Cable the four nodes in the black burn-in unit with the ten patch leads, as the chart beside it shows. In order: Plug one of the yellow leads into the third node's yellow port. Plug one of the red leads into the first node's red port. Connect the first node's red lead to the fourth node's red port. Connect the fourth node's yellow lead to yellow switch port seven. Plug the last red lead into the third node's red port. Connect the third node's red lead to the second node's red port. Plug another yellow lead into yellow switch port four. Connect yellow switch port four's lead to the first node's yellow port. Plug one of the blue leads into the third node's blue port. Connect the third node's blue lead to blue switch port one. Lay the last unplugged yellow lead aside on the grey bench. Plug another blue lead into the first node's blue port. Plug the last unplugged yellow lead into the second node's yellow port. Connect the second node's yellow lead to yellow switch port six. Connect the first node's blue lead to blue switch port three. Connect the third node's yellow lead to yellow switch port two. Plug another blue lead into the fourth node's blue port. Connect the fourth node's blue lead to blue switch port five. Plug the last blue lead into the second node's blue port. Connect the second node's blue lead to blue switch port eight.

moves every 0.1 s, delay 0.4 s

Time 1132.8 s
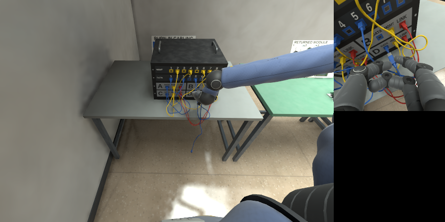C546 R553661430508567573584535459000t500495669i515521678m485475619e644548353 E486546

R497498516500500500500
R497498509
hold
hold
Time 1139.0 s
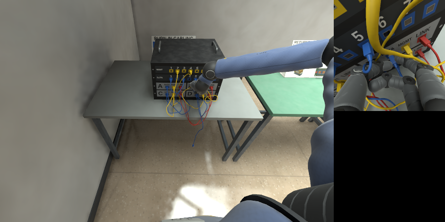C546 R552661454509568573584535458000t500497668i515523678m485475619e638548358 E486546

R498498506
R497498508
hold
hold
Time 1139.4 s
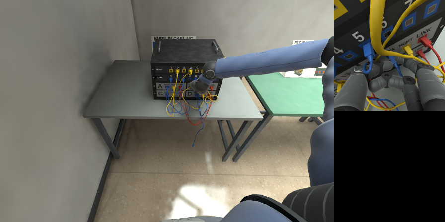C546 R552661454509568573584535458000t500497667i515523678m485475619e638548358 E486546

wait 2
R499498505
R499498507
R499498507
hold
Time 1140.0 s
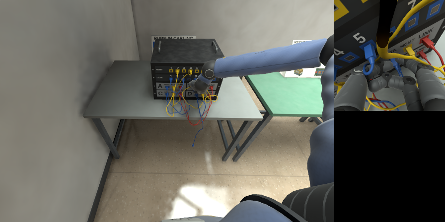C546 R551661455509568573584535458000t500498667i515524678m485475619e637548359 E486546

hold
R499498508
R499498509
R499498508
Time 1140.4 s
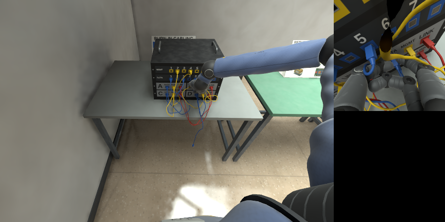C546 R551661456509568573584535458000t500499666i515525678m485475619e637548359 E486546

hold
hold
R499498498
R499498492
R498498492
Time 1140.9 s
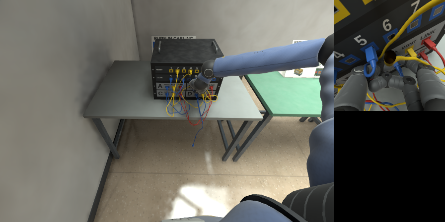C546 R551661457509568573584535458000t500499666i515525678m485475619e636548360 E486546

R498497493t500513491i500475491
hold
hold
hold
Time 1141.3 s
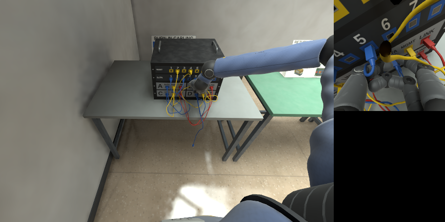C546 R551661455509568573584535458000t500498668i515524679m485475619e637548358 E486546

R498497498
R498497500
R498497501
hold
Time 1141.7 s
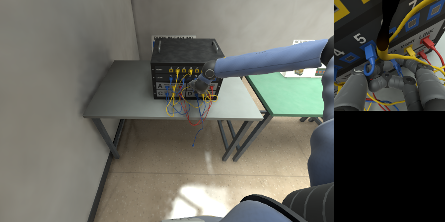C546 R551661455508567573584535458000t500498668i515523679m485475619e638548357 E486546

hold
Rt500483505i500501498
Rt500487501i500503497
Rt500489500i500505497
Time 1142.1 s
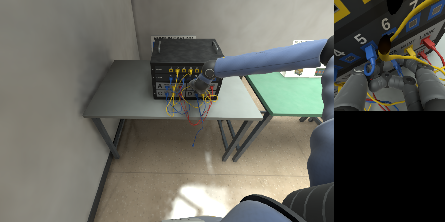C546 R551661455508568573584535458000t500498667i515524679m485475619e637548358 E486546

Rt500491500i500503498
Rt500496501i500499500
R499499499t500499502i500497501
Ri500497502
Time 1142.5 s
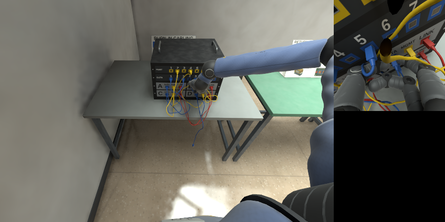C546 R551661456508568573584535458000t500488669i515526677m485475619e637548358 E486546

Ri500494502
Rt500500501i500492502
Rt500499501i500491501
Ri500491500
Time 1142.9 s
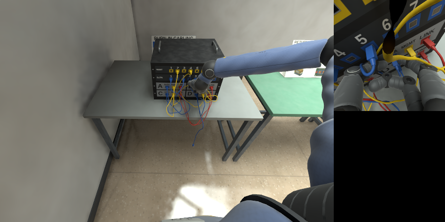C546 R551661456508568573584535458000t500485669i515527677m485475619e637548358 E486546

Ri500491497
R497498499i500495496
R497497492i500501497
R497495483i500504497e504498496
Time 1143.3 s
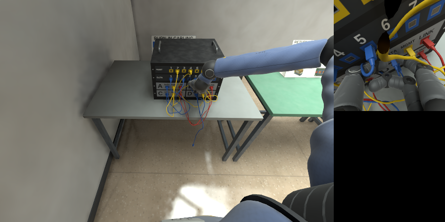C546 R551661455509568573584535458000t500485670i515524680m485475619e637548358 E486546

R497492471i500504497e507497495
R498490462e510498491
R499489456t500501499i500500501e511498491
R499489454i500498502e509497491
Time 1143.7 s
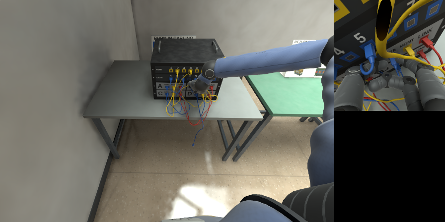C546 R551661453509568573584535458000t500485670i515524678m485475619e638548358 E486546

R498489454t500502499e506497494
R498489454t500501499e503495496
R498489456t500501499
R498489459
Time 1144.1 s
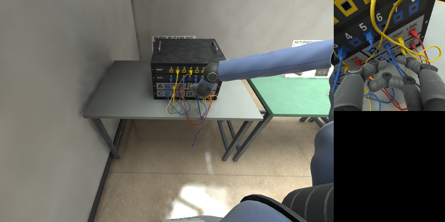C546 R551657438508568573584535458000t500485670i515527677m485475619e642547355 E486546

R498491467
R499493477
R499496488
R499498495
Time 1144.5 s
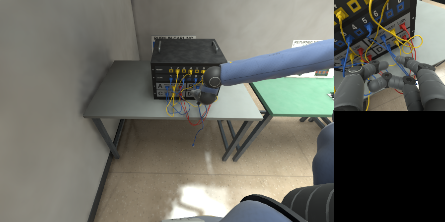C546 R550653419508568573584535458000t500487669i515525678m485475619e643545353 E486546

hold
hold
R499502508501501500500
R500506518502502499500e498505503
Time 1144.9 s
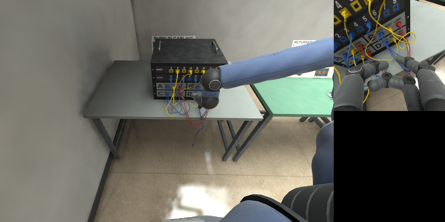C546 R550651411508568573584535458000t500487668i515525678m485475619e642543355 E486546

R500509527502503499500e495505505
R499510531502504499500
R500511533502504499500
R500510532502503499500
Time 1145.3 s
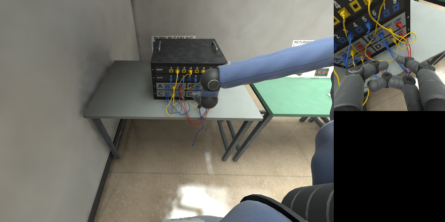C546 R551652414509567573583535457000t500487668i515525678m485475619e641544355 E486546

R500508533503503499500
R500507533503504499500e488507510
R499506532502504499500e486504508
R499503529502503499500e489503508
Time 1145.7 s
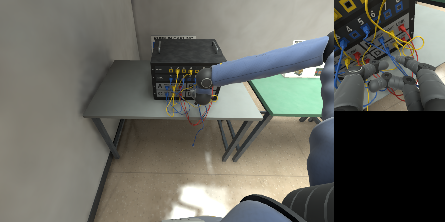C546 R551657428515565574582534454000t500487668i515525678m485475619e636546359 E486546

R499502523
R500501516
R500500512501500500500
R499500510
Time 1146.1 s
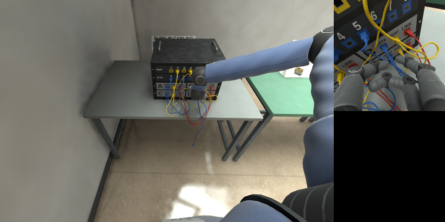C546 R551661442520563575579535450000t500487668i515525678m485475619e630548363 E486546

hold
R499499501
hold
hold
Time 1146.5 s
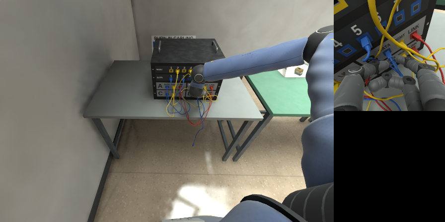C546 R552662450521562576579535450000t500487668i515525678m485475619e627549365 E486546

Rt500513498i500490500
Rt500514496i500482493
Rt500512497i500482493
Rt500510495i500482492
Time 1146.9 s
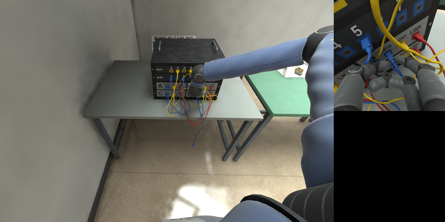C546 R552662451521562576579535450000t500487668i515525678m485475619e627549365 E486546

Rt500515491i500482492
Rt500517490
Rt500519489
Rt500520488
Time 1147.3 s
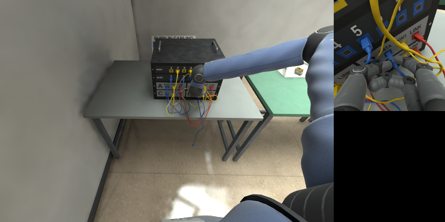C546 R552662451521561576579535450000t500495668i515519676m485475619e627549365 E486546

Rt500520488
hold
hold
hold
